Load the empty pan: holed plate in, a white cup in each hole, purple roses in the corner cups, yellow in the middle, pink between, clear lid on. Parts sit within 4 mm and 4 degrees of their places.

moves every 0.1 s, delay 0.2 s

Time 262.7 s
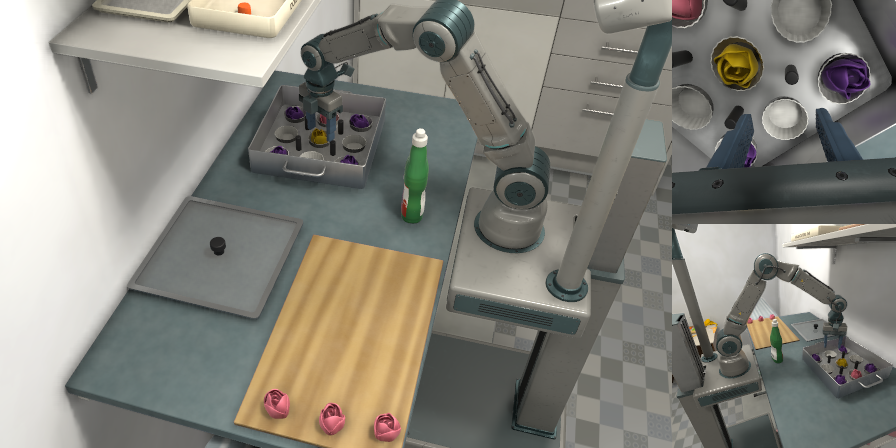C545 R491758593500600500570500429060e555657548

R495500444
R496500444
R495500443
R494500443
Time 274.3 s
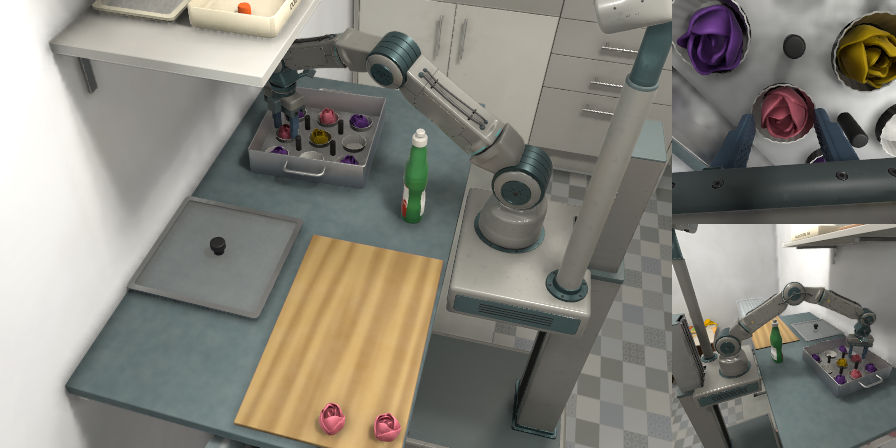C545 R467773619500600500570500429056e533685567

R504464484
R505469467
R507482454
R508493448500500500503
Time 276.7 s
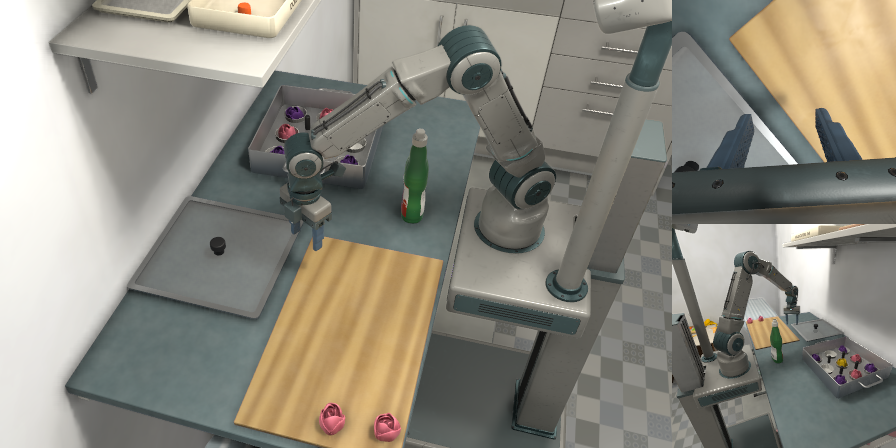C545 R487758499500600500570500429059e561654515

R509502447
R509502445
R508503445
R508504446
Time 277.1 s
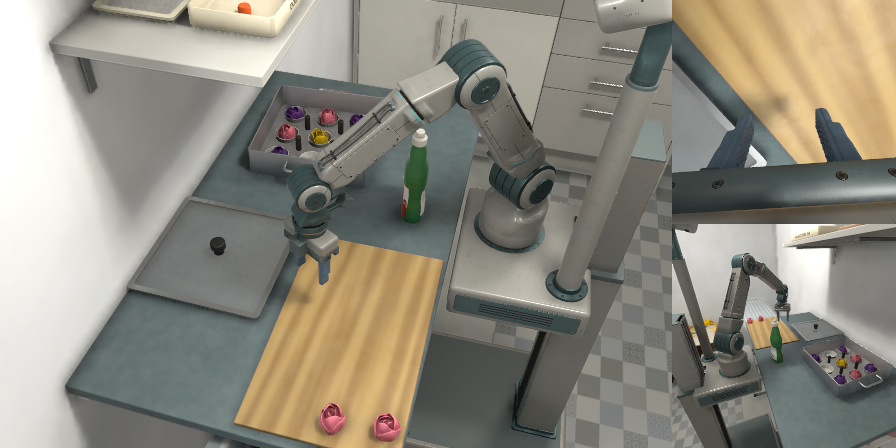C545 R491759476500600500570500429059e562656506

R508504447
R509504446e500514472
R509505446
R509505446
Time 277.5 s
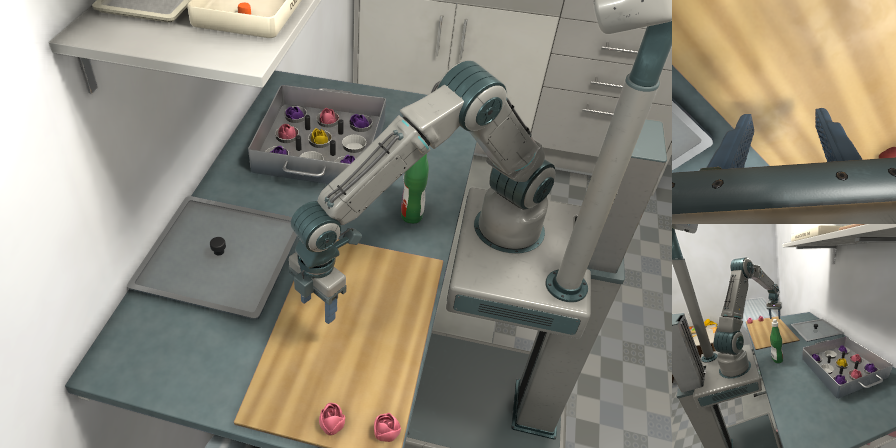C545 R494760453500600500570500429059e561660496

R508504446
R508504446
R509505446
R508505447
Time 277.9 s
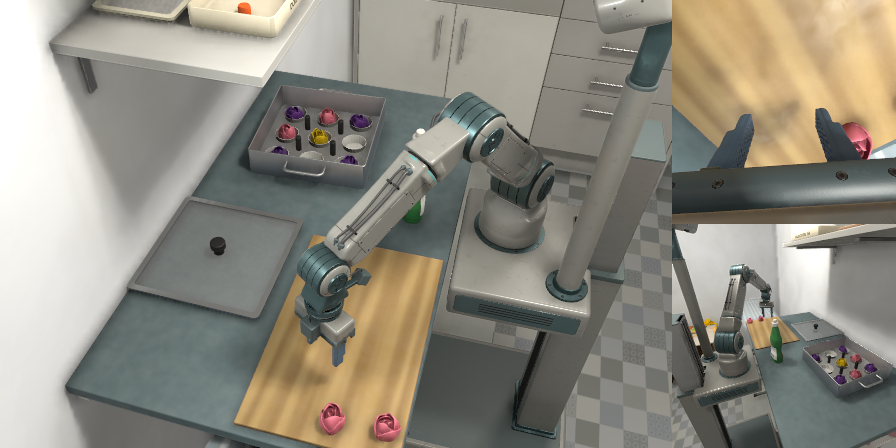C545 R498762430500600500570500429059e560668484

R507504453
R506503461
R504502477
hold
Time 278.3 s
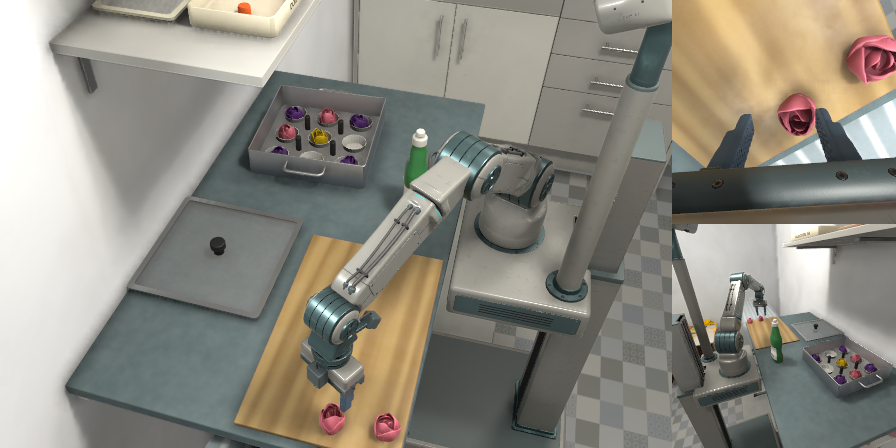C545 R502764408500600501570500429059e558679472

hold
hold
hold
hold
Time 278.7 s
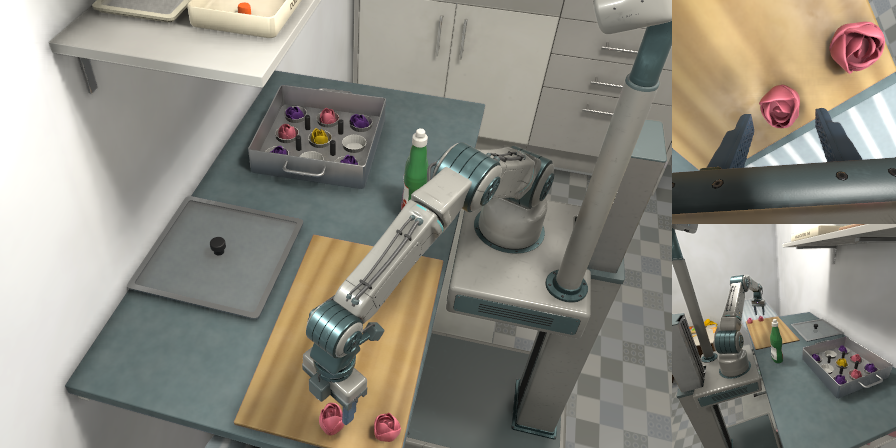C545 R502765405500600500570500429059e558683469

hold
hold
R499500500
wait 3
R498507500500500500497
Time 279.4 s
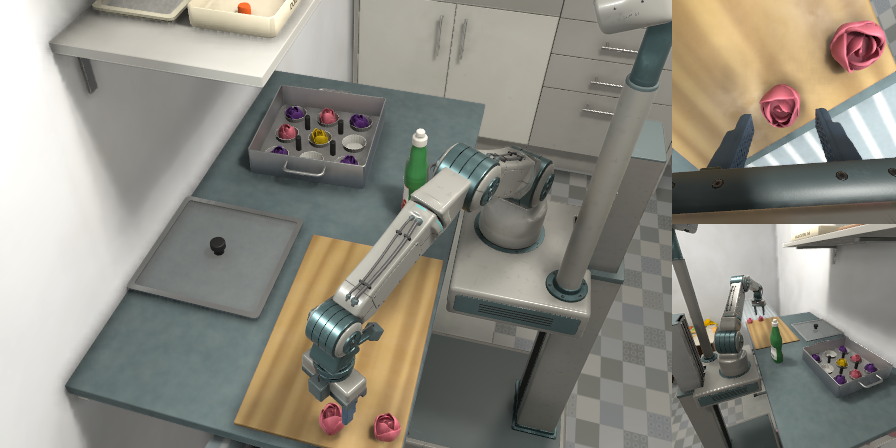C545 R502765404500600500570500429059e558683469

R497514500
R497516500500500500497
R498513500
R500509500499500500497
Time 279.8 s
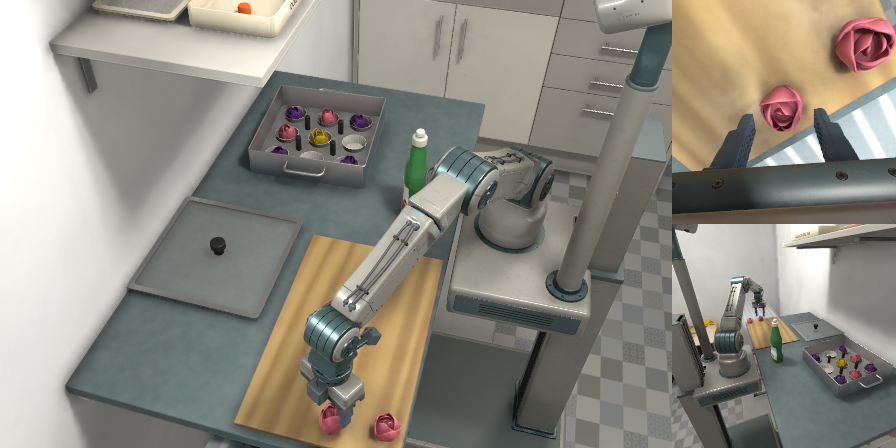C545 R501769404500600500570500429053e557685468

R500506500
R500502500500500500497
hold
hold
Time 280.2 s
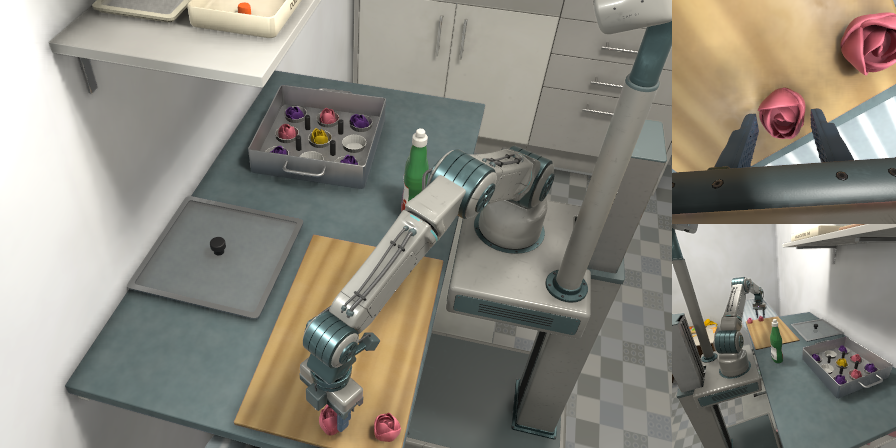C545 R501772404500600499570499429049e556686468

hold
R500501500500500500497
R500501500500500500496
hold
hold
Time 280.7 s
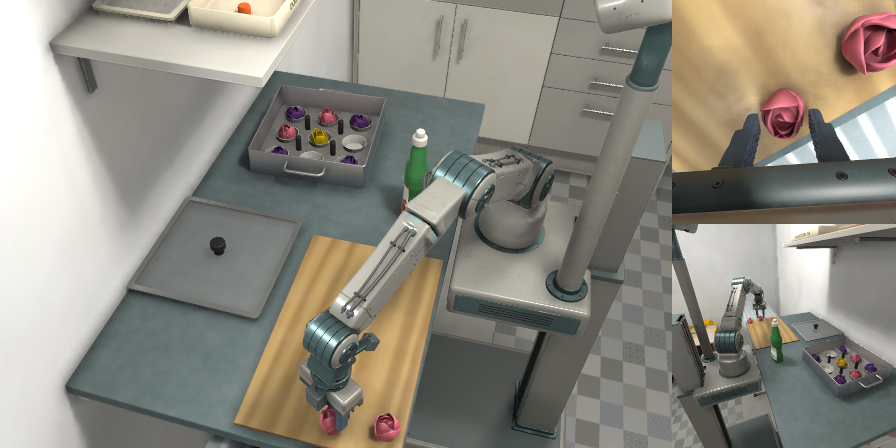C545 R501772404500600500570500429045e556686468

hold
R500500500500500501497
R500500500500500501496
R500500500500500500500
hold
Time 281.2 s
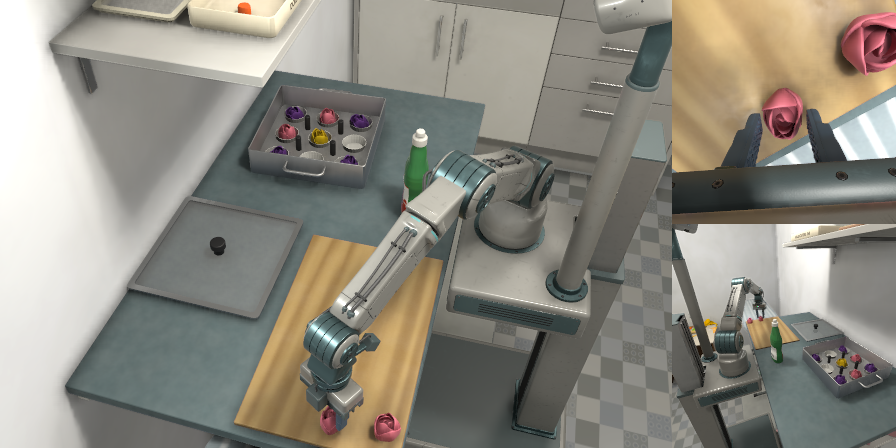C545 R501772404499600500570500429042e556686468

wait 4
R500498501
R500486501
R500471503
R501460513
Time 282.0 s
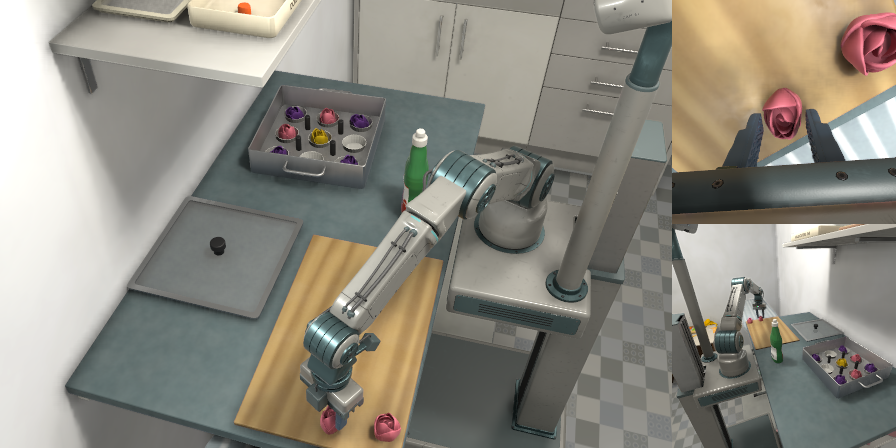C545 R501771404500600500570500429041e556686468

R501459526
R500469541e512465526
R500483550e513466529
R501493554
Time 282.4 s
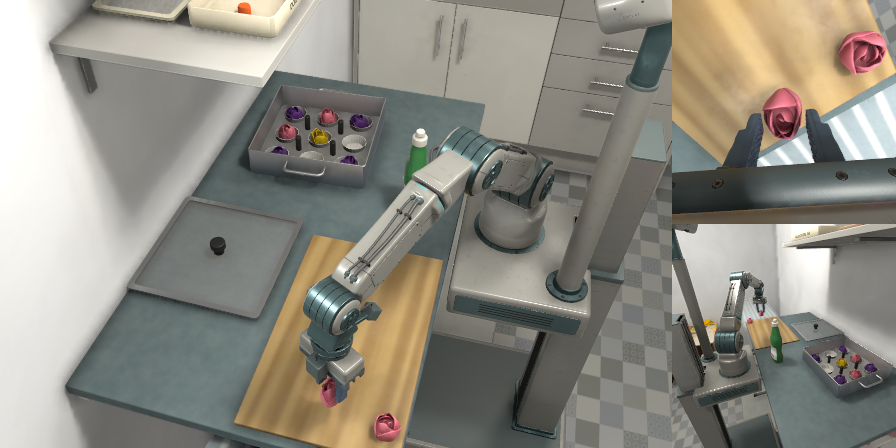C545 R501756412500600500570500429041e559677473

R501498556
R501500556
R501500556
R501500556
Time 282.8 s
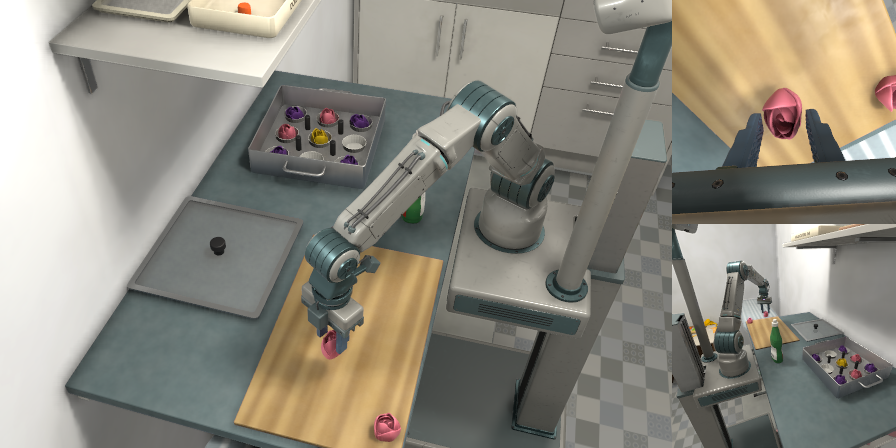C545 R501753435499600500570500429041e564664487

R501499556
R502499556
R502500555
R502500555
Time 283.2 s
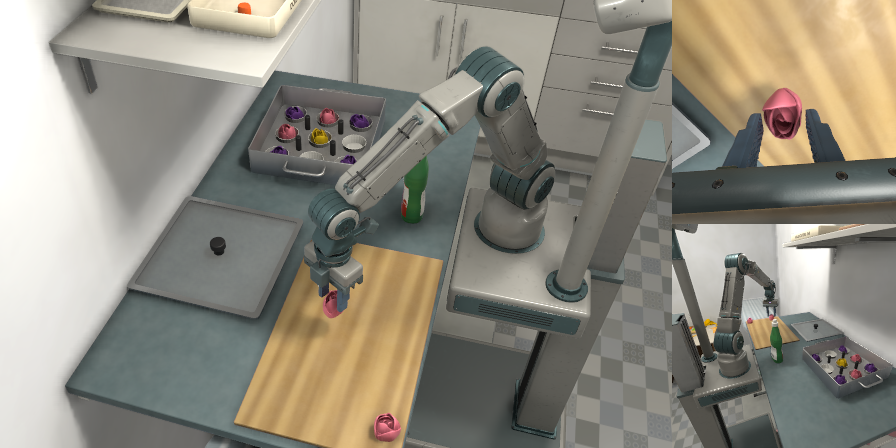C545 R501753459499600499571500429041e568655500

R502500556
R503500556
R504500555
R503499555
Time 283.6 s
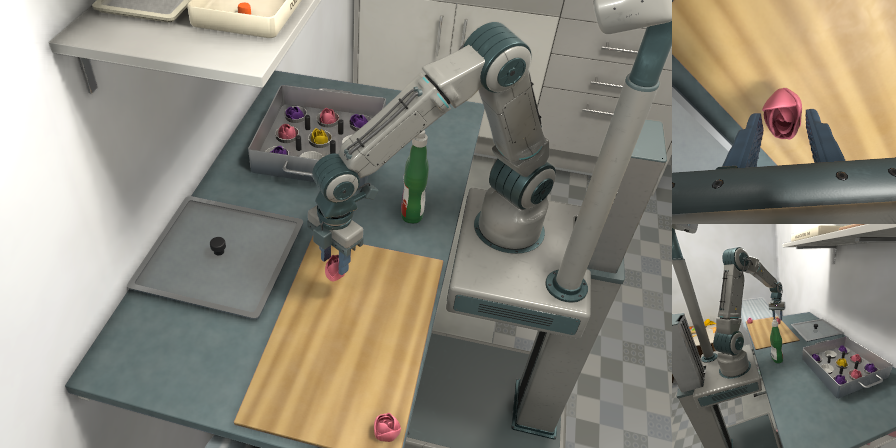C545 R502753482499600499571500429041e572650511

R503499556
R504500556
R504500555
R504500555e505497511
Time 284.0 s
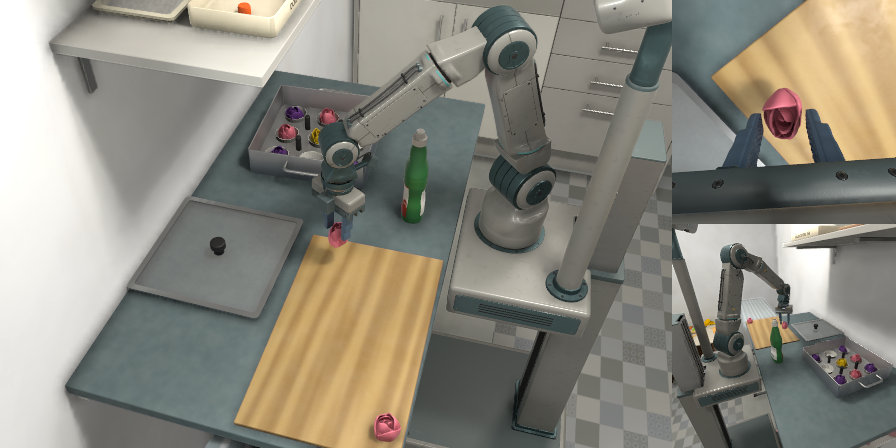C545 R503753506499600499571500429041e576647520

R504500555
R505499555
R505500556
R505500555
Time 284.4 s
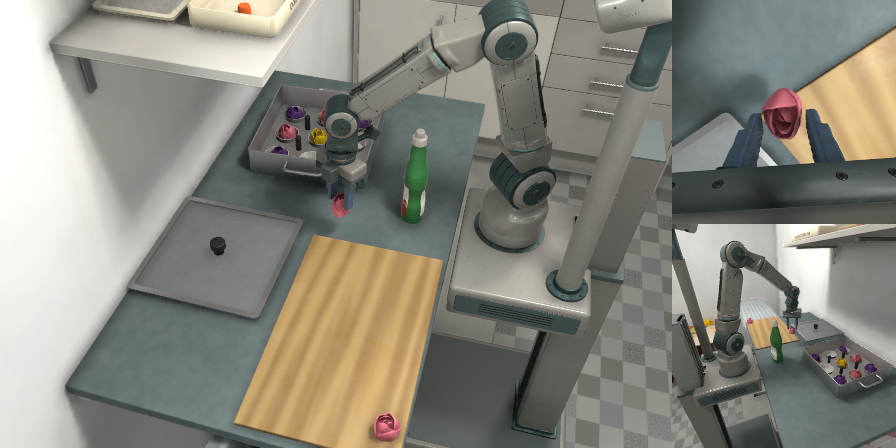C545 R505753529499600499571500429041e579645526

R505500555
R506499555
R506500555
R506500555
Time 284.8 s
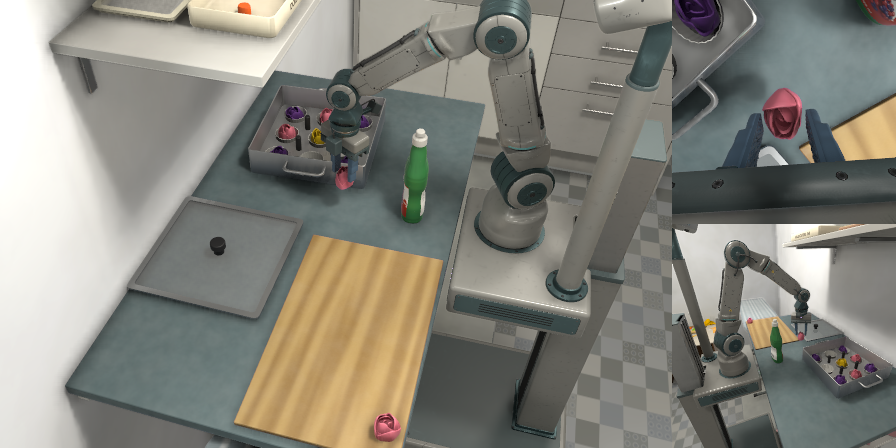C545 R507753553499600499571500429041e578645531

R506500555
R507499555
R507500555
R507500555e482509515
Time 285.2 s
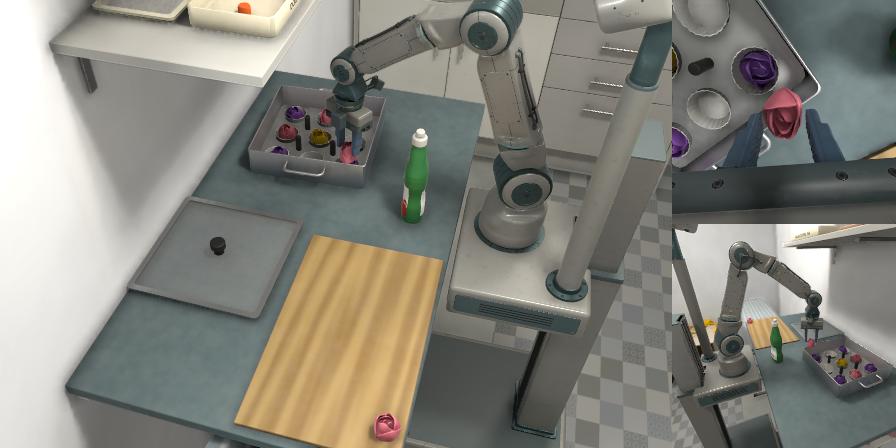C545 R509753577499600499571500429041e574647537

R507500554e482510516
R506499548501500499500e485509518
R505499540e488508517
R503500523
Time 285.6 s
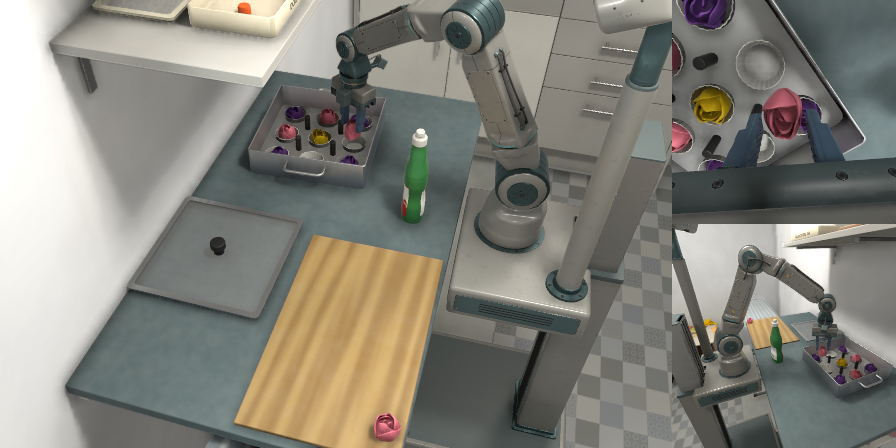C545 R512753600500600499571500429041e567650544

R501500508
hold
hold
hold
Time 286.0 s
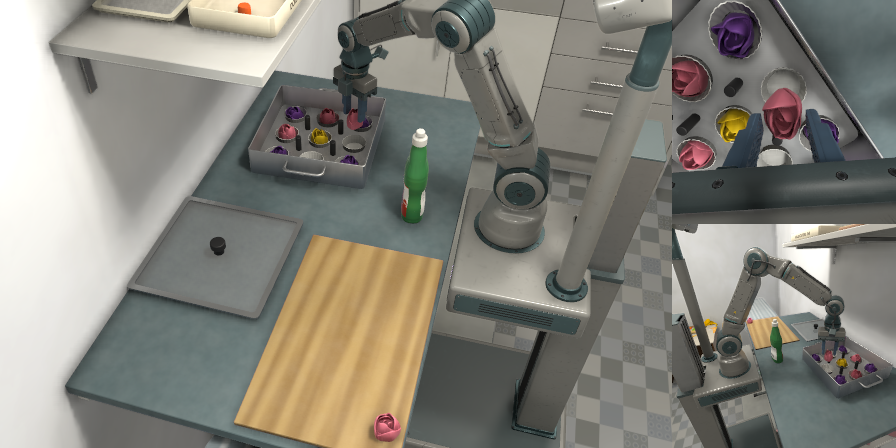C545 R513753608500600499571499429041e563653549

hold
R500500499
hold
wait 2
R500513500
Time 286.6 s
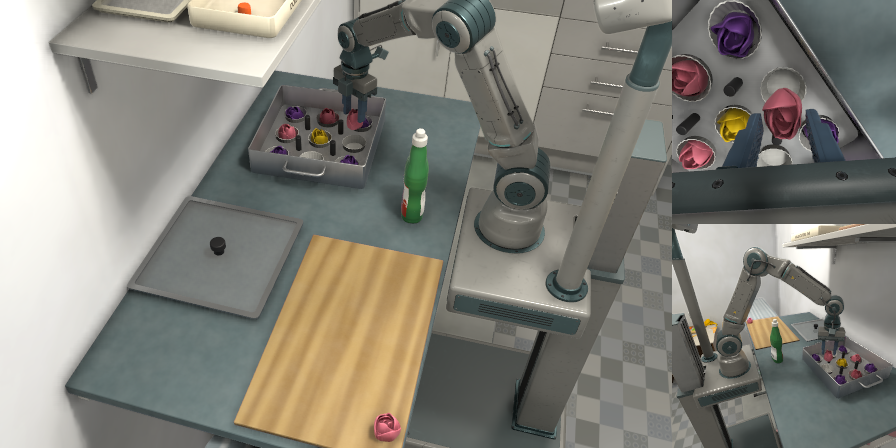C545 R513753608500600500571500429041e564653549

R500527500
R500535500
R500535501
R501530501
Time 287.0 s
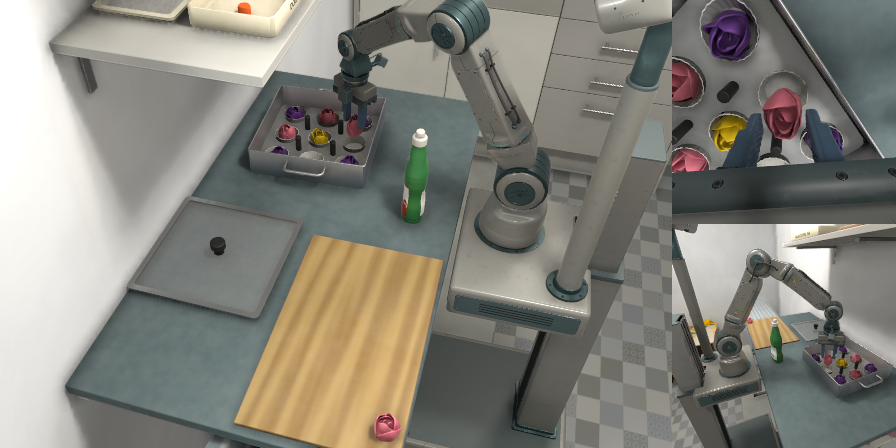C545 R513760608500600500571500429041e561654550

R500523500
R500513500
R500506500500500501516
hold
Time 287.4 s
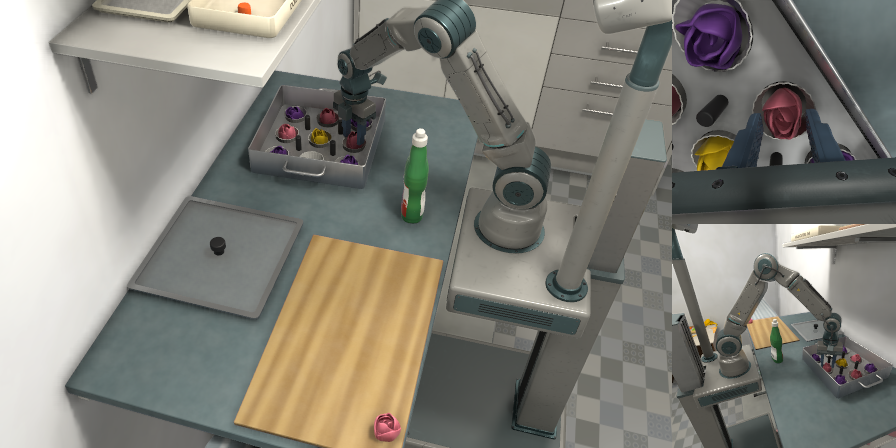C545 R513772608500600500570499429041e556658553

R500500499500500500500
hold
R500497500
R500483500
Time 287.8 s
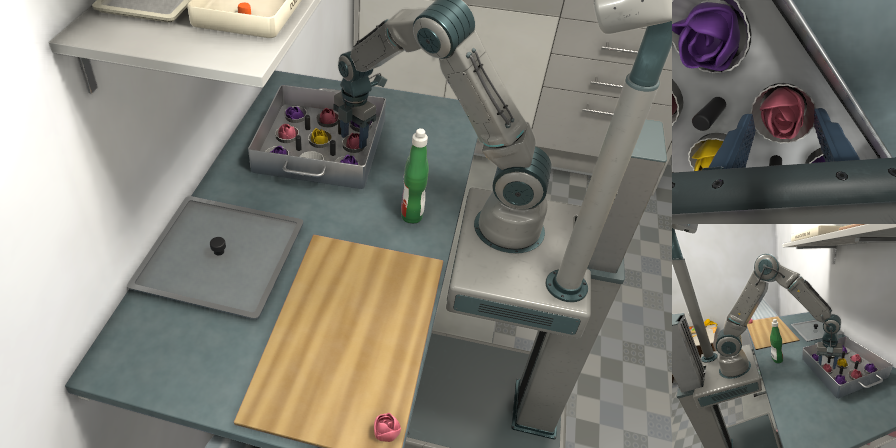C545 R513773608500600500570500429057e555659554

R500469497
R498464482
R496470465500500500503
R493483452e518487473
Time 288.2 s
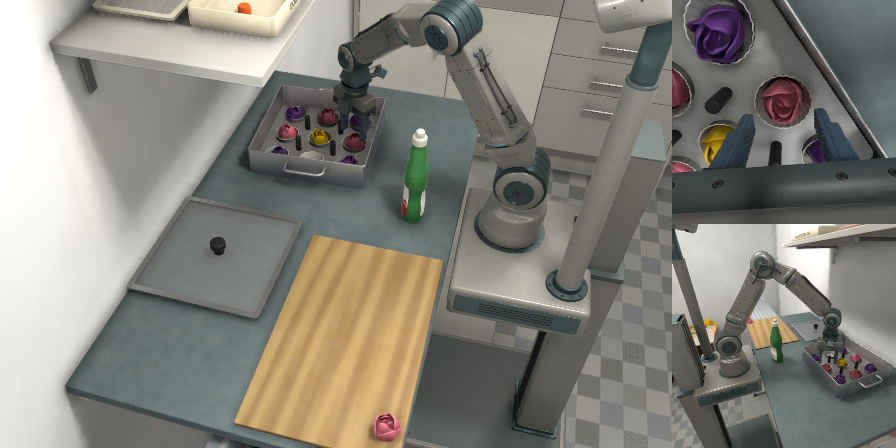C545 R513764607500600500570500429057e559656552

R492494447e514490474
R492500445
R493500445
R495500444
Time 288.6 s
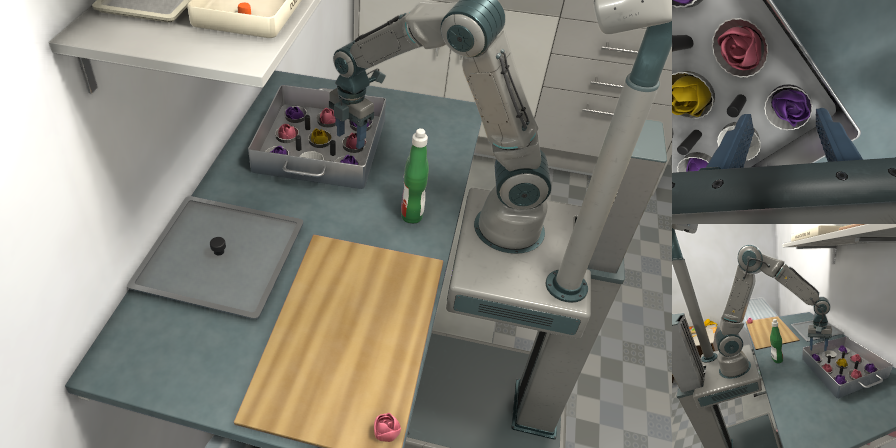C545 R510758587500600500570500429060e567650541

R495500444
R495500444
R496500444
R497500444
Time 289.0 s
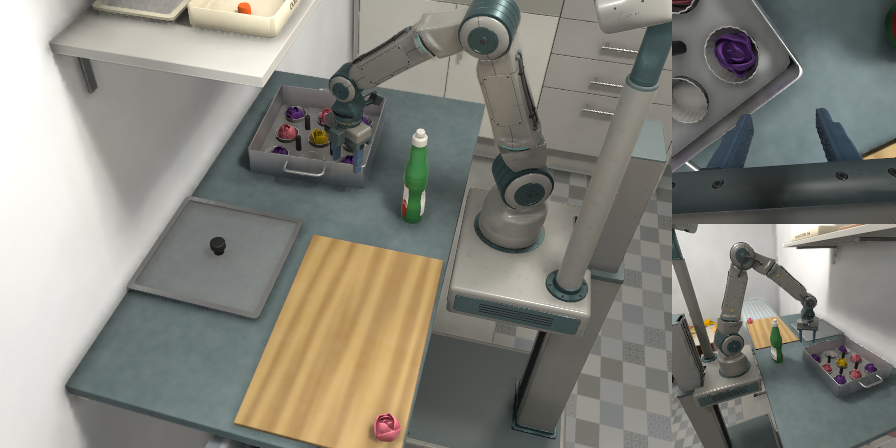C545 R508758563500600500570500429060e573647534

R497500444
R498500444499500500500
R499500444
R500500445
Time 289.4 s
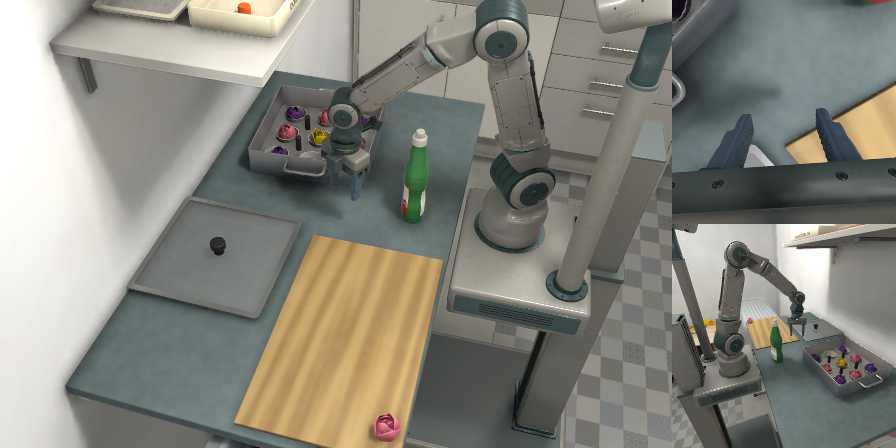C545 R507758539500600500570500429060e577646529

R501500444
R501500444e500502483
R502500444e499502481
R503500444
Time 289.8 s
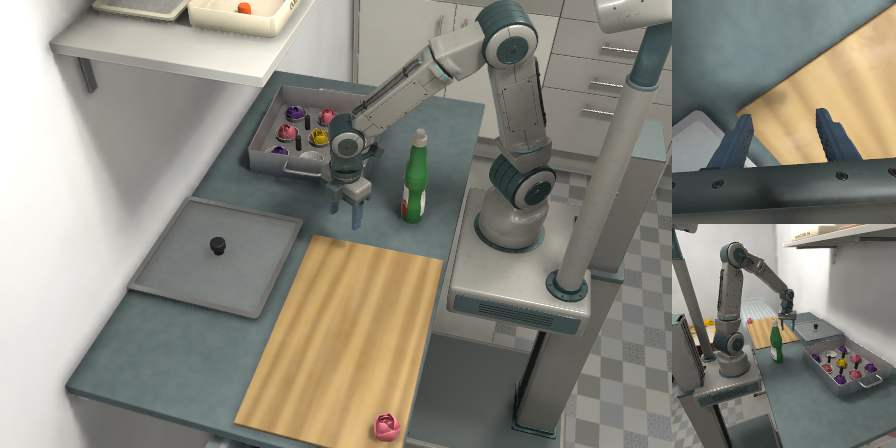C545 R507758515500600500570500429060e578646523

R504500445
R505501445
R505501444
R506501444
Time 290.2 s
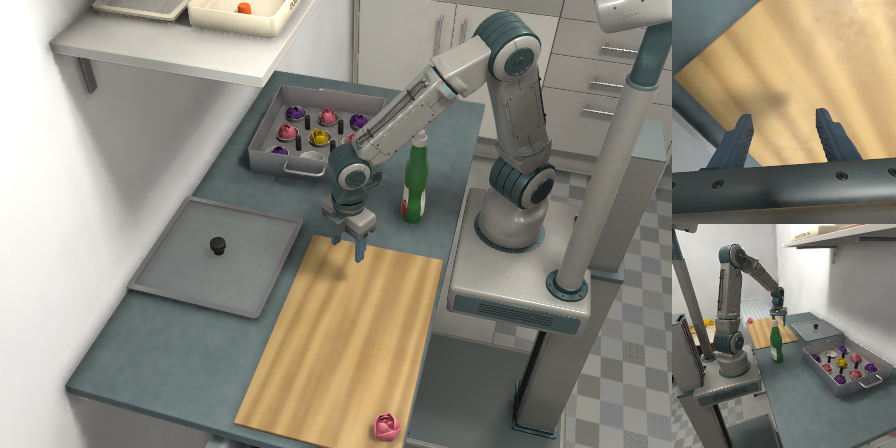C545 R509758491500600500570500429060e577647515

R507501445
R508502445
R509504445
R509505445e497512472
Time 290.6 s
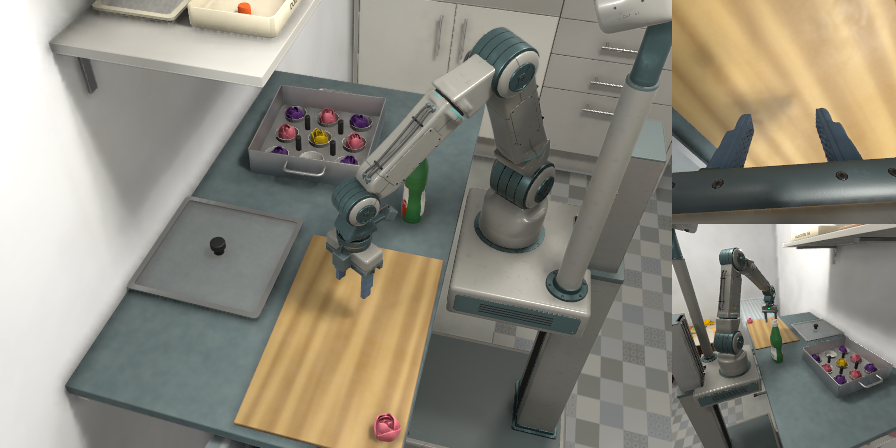C545 R512759467500600500570500429060e575650507

R510505445e498513471
R511504445e498514471
R511504446
R512505446
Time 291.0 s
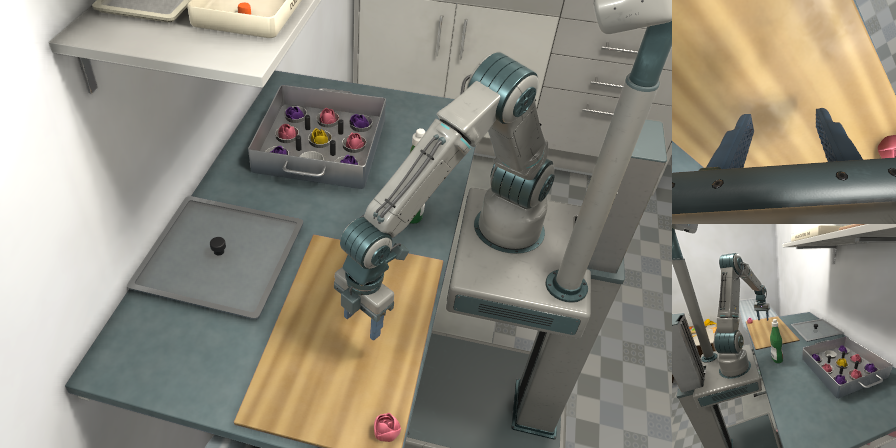C545 R516761444500600501570500429060e573655495

R513505446
R513505446
R513505447
R513504452
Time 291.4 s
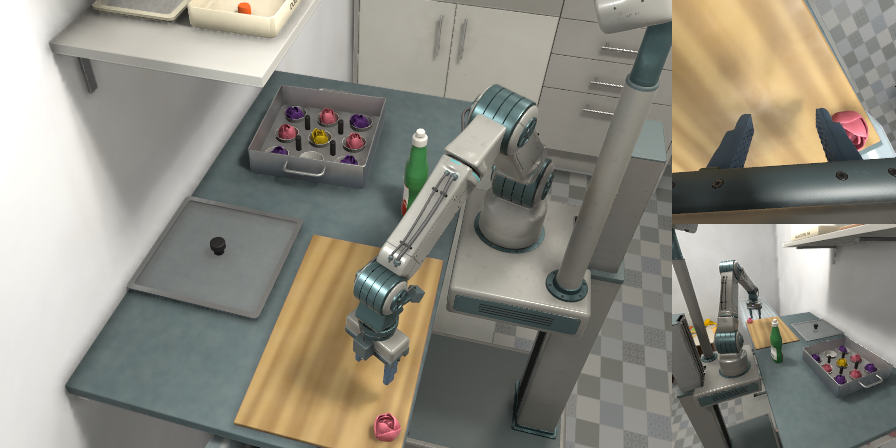C545 R521763420500600500570500429060e572662482

R511503461
R506502478
hold
hold
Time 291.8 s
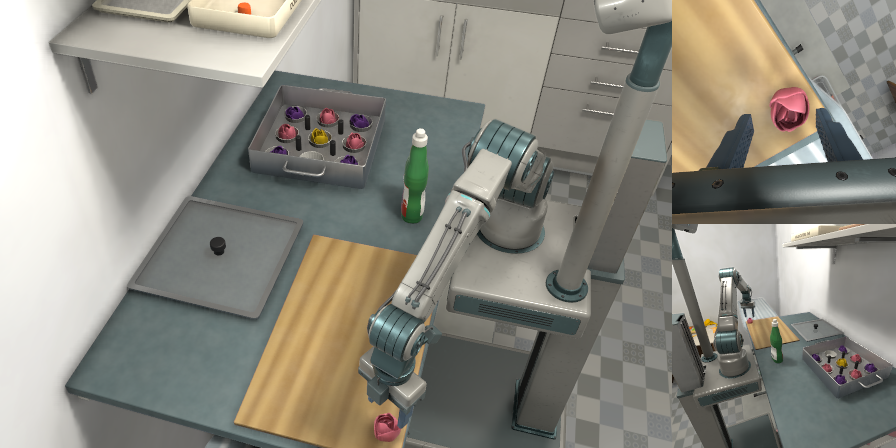C545 R527765402500600501570500429060e572672471

hold
hold
hold
hold
hold
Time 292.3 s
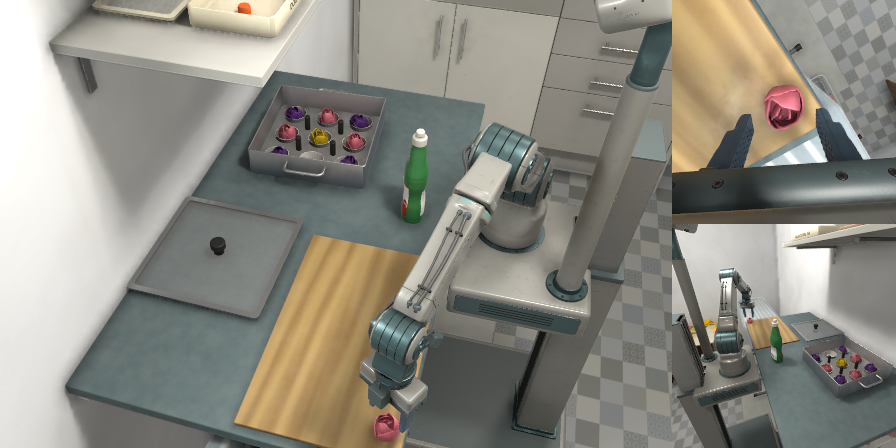C545 R527765401500600500570500429060e572673470

R499500501
hold
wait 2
R500507498500500500497
R499514497500500500496
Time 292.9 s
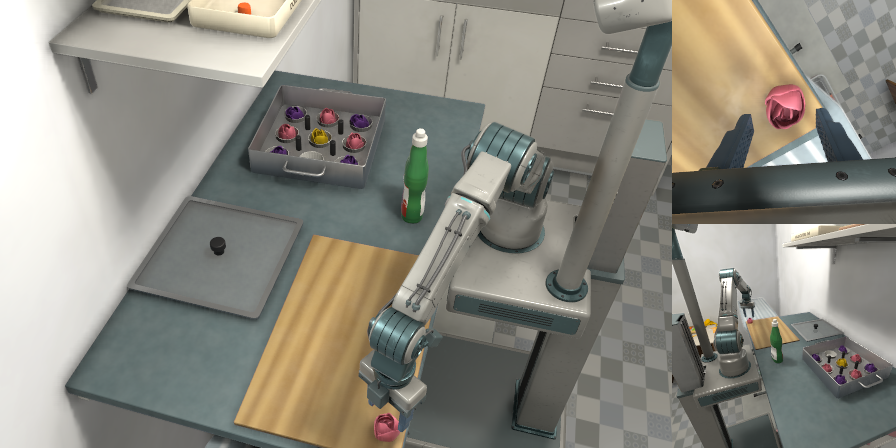C545 R526765401500600500570500429060e572673470

R499516497
R500512499499500500497
R501508500
R500506500500500500497
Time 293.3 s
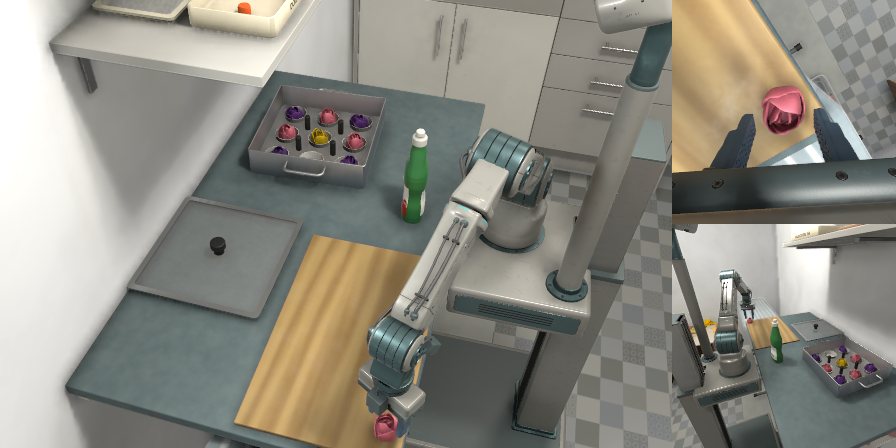C545 R526769400500600500570500429056e571675468

hold
R500502500500500500497
hold
hold
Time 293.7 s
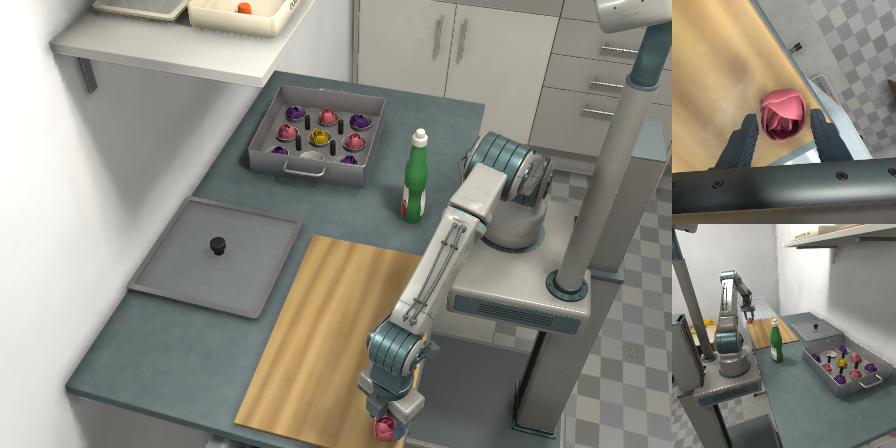C545 R526772400500600500570500429050e570676467

hold
R500500500500500500497
R500500500500500500496
hold
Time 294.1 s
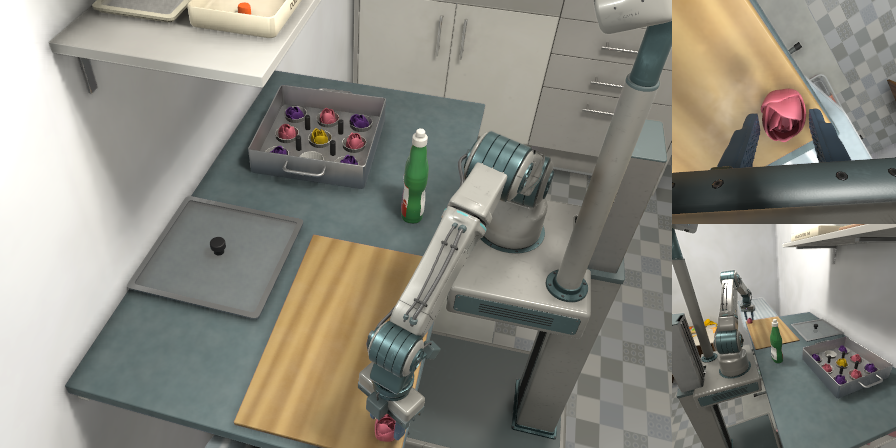C545 R526772400500600500570500429046e570676468

hold
hold
R500500501500500500497
R500500501500500500496
hold
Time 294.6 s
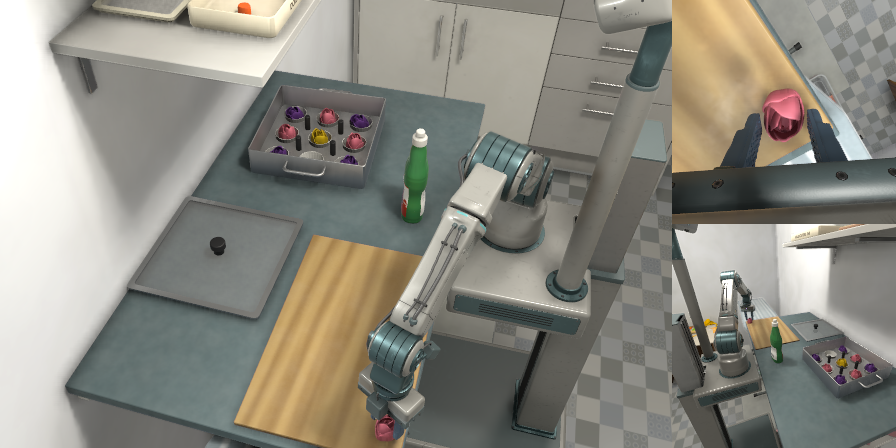C545 R526772400500600500570500429043e570676468

R500500500
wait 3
R500498500
R500485501
R500470503
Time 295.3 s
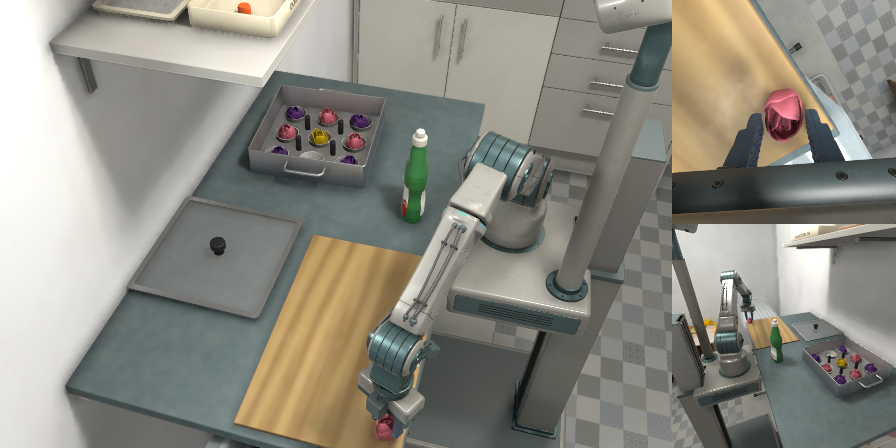C545 R526772400500600500570500429040e570676468

R498460513e509481515
R495459526
R492470540
R489483550
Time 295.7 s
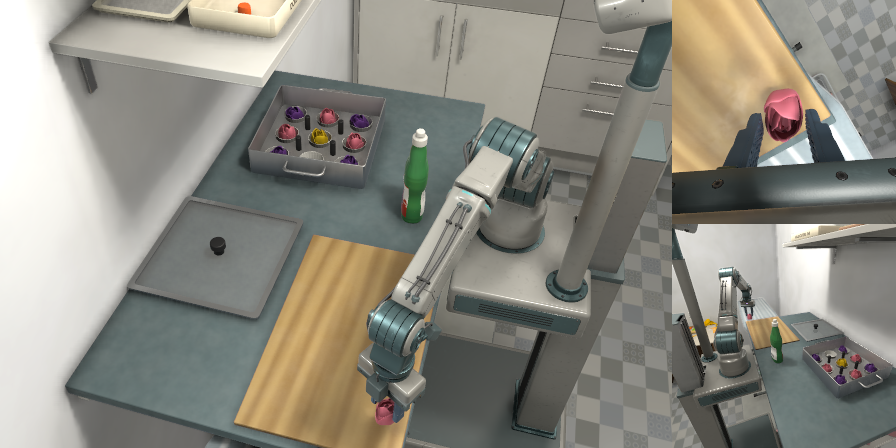C545 R525759404500600500570500429040e572671471

R489494554
R489498555
R489500555
R488500555
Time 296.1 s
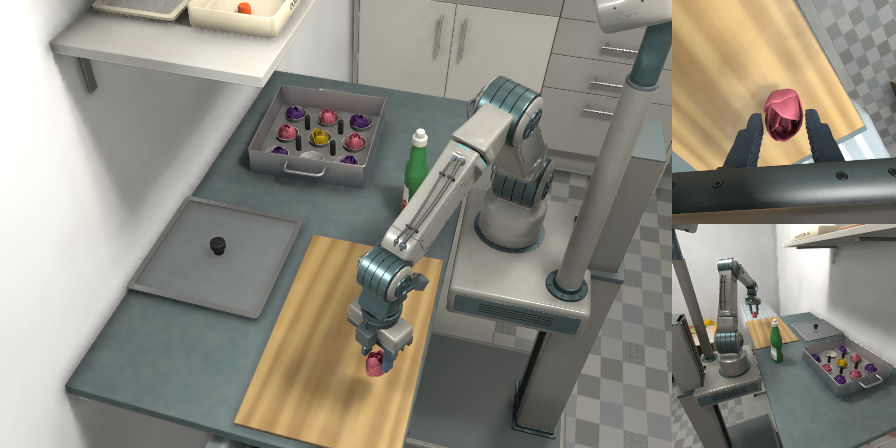C545 R521753425500600499570500429040e574660485

R488500555
R489499555
R489499555
R489500555
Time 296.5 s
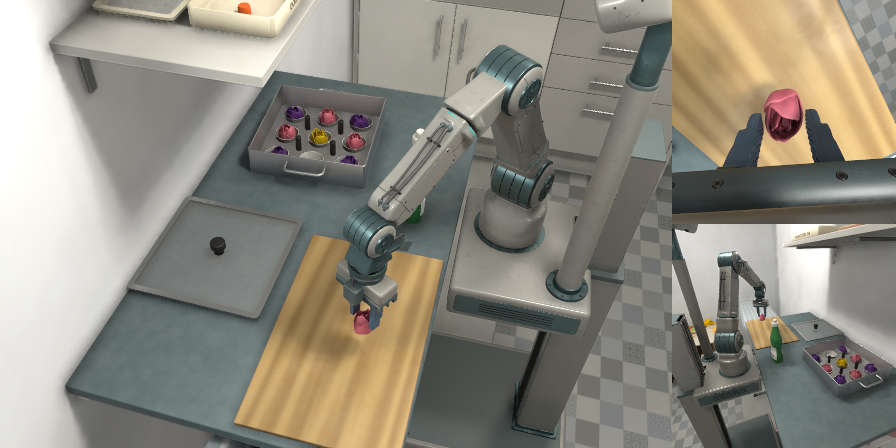C545 R516753448500600499570500429040e575653497

R488500555
R488500555
R489499555
R489499555e504496515
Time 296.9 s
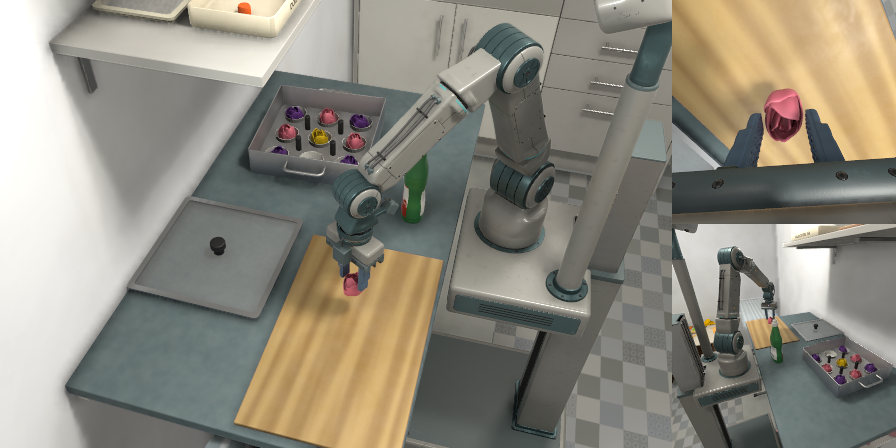C545 R511753471500600499570500429040e577649508

R489500555
R489500555
R488500555
R489500555
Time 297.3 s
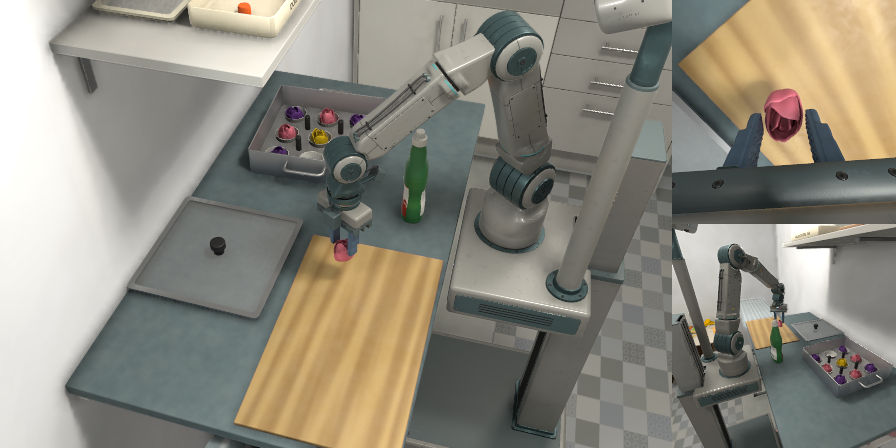C545 R506753495500600499571499429040e578647516

R489500555501500500500
R489500555
R488500555
R489500555
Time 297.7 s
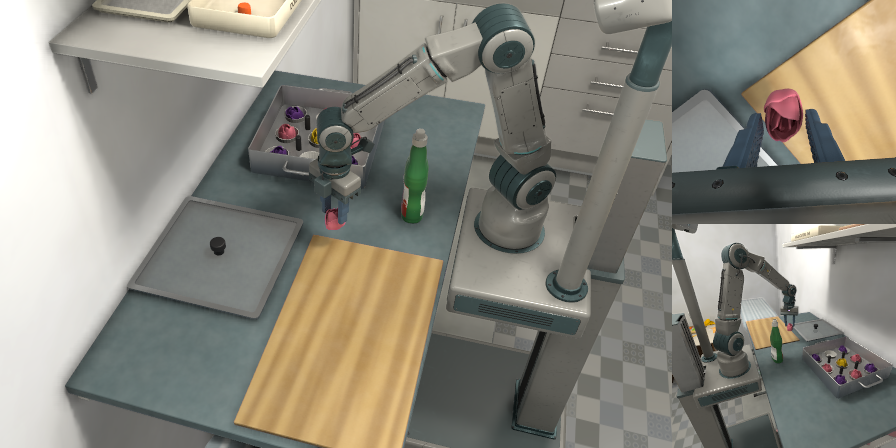C545 R501753518500600499571500429040e576647521

R489499555
R489499555
R488500555
R488500555
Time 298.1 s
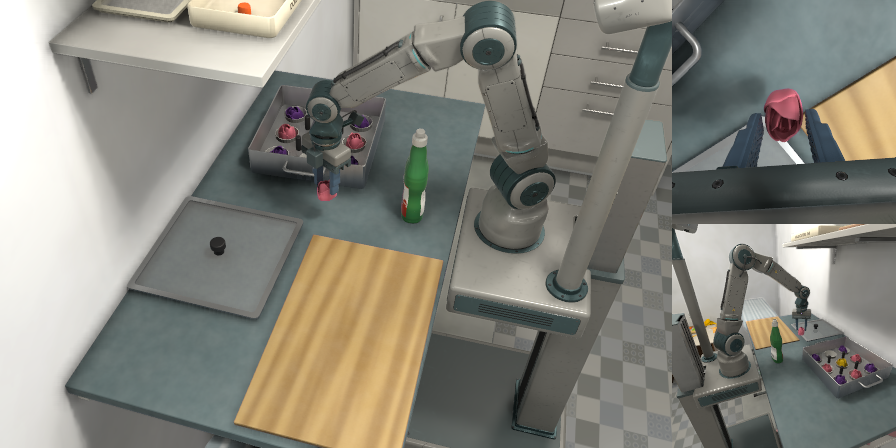C545 R496753542500600499571499429040e571648527

R489500555e479510512
R489499555
R489499554
R489500554
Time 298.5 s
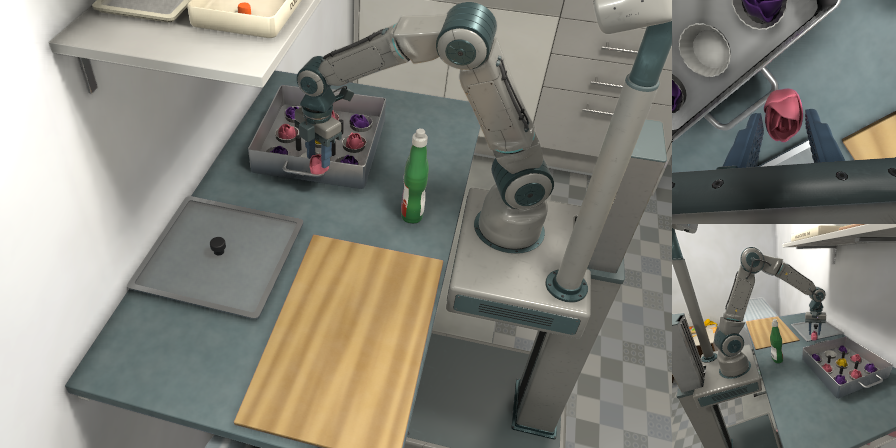C545 R490753565500600499571499429040e563652532

R490500548
R492500539
R495500523
hold
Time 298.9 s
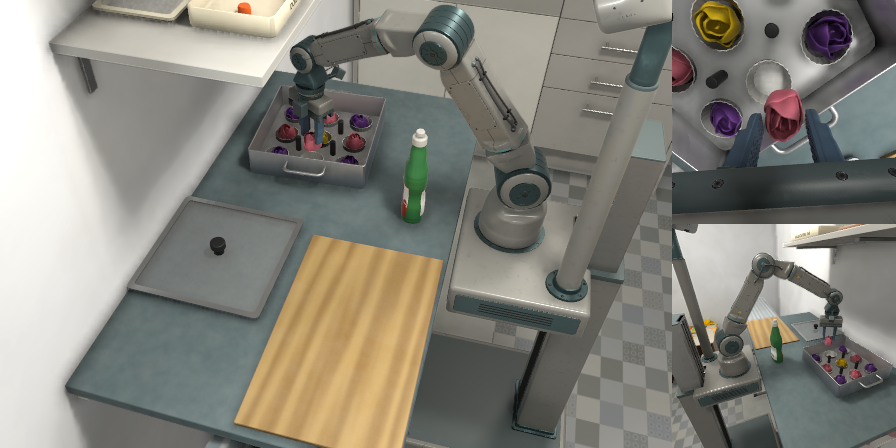C545 R486753587500600499570499429040e553657541

R500499500501500500500
hold
R500502500
R500514500
